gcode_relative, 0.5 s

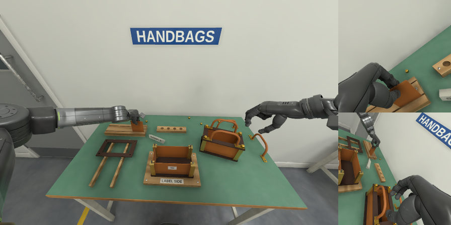R 419 -312 1102, 13 12 -98, 70 69 18, 31, tips 15 23 125, 24 70 126, 6 69 125, -10 40 66, -21 39 59. L 624 237 912, 17 0 -99, -99 0 -17, 0, tips 15 -40 123, 25 -50 126, 6 -51 124, -9 -41 57, -21 -40 52. Base. Camera 96 3 1409, 79 4 -61, 4 -100 0

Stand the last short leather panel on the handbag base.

T1 G91 G1 X0.0 Y-0.1 Z0.0
T2 G91 G1 X-18.8 Y-27.1 Z82.1 A0.0 B-0.2 C-6.8 S0.0
T2 M100 (index) 0.3 0.3 -0.9
T2 M100 (ring) -0.6 -2.4 -1.5
T2 M100 (little) -0.5 -1.3 -1.0
